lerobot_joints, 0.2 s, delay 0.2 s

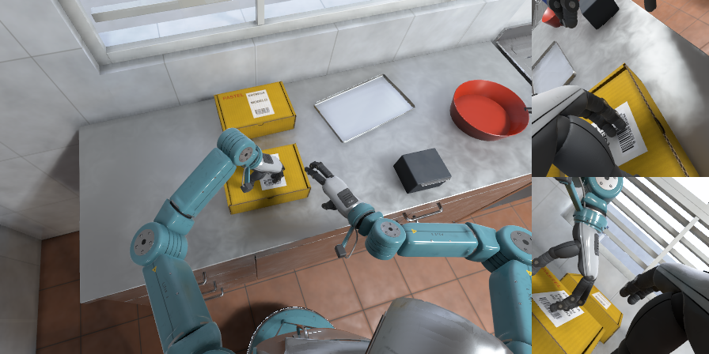R joints 78 28 -85 123 6 -64 75, 489 47 1066, 49 33 -81, 67 45 59, 96, tips 15 -10 124, 21 104 125, 4 104 125. L joints 69 38 -52 89 77 -85 -22, 529 195 997, -9 18 -98, -45 87 20, 63, tips 15 -8 125, 21 -85 125, 4 -86 125. Torso joints 331. Base. Camera 156 176 1777, 45 1 -89, 6 -100 1
{"right_j1.pos": 77.6, "right_j2.pos": 27.8, "right_j3.pos": -85.4, "right_j4.pos": 123.4, "right_j5.pos": 5.8, "right_j6.pos": -63.6, "right_j7.pos": 74.8, "right_grip.pos": 100, "right_thumb_x.pos": 15.1, "right_thumb_y.pos": -10.3, "right_thumb_z.pos": 123.6, "right_index_x.pos": 21.1, "right_index_y.pos": 103.9, "right_index_z.pos": 124.5, "right_middle_x.pos": 4.3, "right_middle_y.pos": 104.3, "right_middle_z.pos": 125.4, "left_j1.pos": 69.3, "left_j2.pos": 38.2, "left_j3.pos": -52.4, "left_j4.pos": 88.7, "left_j5.pos": 76.8, "left_j6.pos": -84.8, "left_j7.pos": -21.7, "left_grip.pos": 65, "left_thumb_x.pos": 14.6, "left_thumb_y.pos": -7.8, "left_thumb_z.pos": 124.7, "left_index_x.pos": 21.1, "left_index_y.pos": -84.8, "left_index_z.pos": 125.3, "left_middle_x.pos": 3.8, "left_middle_y.pos": -86.2, "left_middle_z.pos": 124.8, "t1.pos": 330.8, "forward.pos": 0.0, "left.pos": 0.0, "turn_left.pos": 0.0}

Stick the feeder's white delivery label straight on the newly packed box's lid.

{"right_j1.pos": 77.6, "right_j2.pos": 27.6, "right_j3.pos": -85.4, "right_j4.pos": 123.3, "right_j5.pos": 5.8, "right_j6.pos": -63.6, "right_j7.pos": 74.8, "right_grip.pos": 100, "right_thumb_x.pos": 15.1, "right_thumb_y.pos": -11.6, "right_thumb_z.pos": 123.3, "right_index_x.pos": 21.1, "right_index_y.pos": 105.7, "right_index_z.pos": 123.9, "right_middle_x.pos": 4.4, "right_middle_y.pos": 105.4, "right_middle_z.pos": 125.2, "left_j1.pos": 71.2, "left_j2.pos": 41.5, "left_j3.pos": -49.6, "left_j4.pos": 92.3, "left_j5.pos": 79.5, "left_j6.pos": -88.1, "left_j7.pos": -18.5, "left_grip.pos": 77, "left_thumb_x.pos": 15.1, "left_thumb_y.pos": 0.3, "left_thumb_z.pos": 124.2, "left_index_x.pos": 21.1, "left_index_y.pos": -93.6, "left_index_z.pos": 125.3, "left_middle_x.pos": 3.9, "left_middle_y.pos": -93.5, "left_middle_z.pos": 125.4, "t1.pos": 330.7, "forward.pos": -0.1, "left.pos": 0.0, "turn_left.pos": 0.0}
